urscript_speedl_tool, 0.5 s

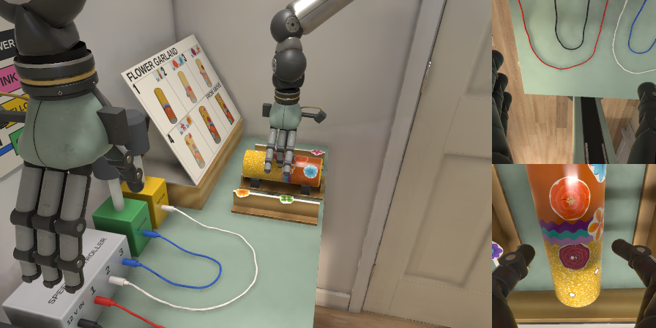R 99 452 800, 1 100 3, -24 3 -97, 78, tips 0 -50 145, 23 103 129, 0 46 146, -23 102 129. L -158 249 294, 0 100 0, 25 0 97, 126, tips 0 76 145, 23 -74 147, 0 -74 147, -23 -74 147. Base. Camera 556, 0 52 85, 100 0 0

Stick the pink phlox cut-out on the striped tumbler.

speedl(in_tool([0.027, -0.048, -0.060, -0.06, -0.01, -0.96]), a=5) # right
rq_move(157) # right
set_thumb([0.000, 0.022, -0.027]) # right
set_index([0.000, 0.000, 0.000]) # right
set_middle([0.000, -0.021, -0.024]) # right
set_ring([0.000, 0.000, 0.000]) # right
speedl(in_tool([0.000, 0.001, 0.000, 0.00, 0.00, 0.00]), a=5) # left
rq_move(0) # left
set_thumb([0.000, 0.000, 0.000]) # left
set_index([0.000, 0.000, 0.000]) # left
set_middle([0.000, 0.000, 0.000]) # left
set_ring([0.000, 0.000, 0.000]) # left
set_base([0.000, 0.000, 0.000])
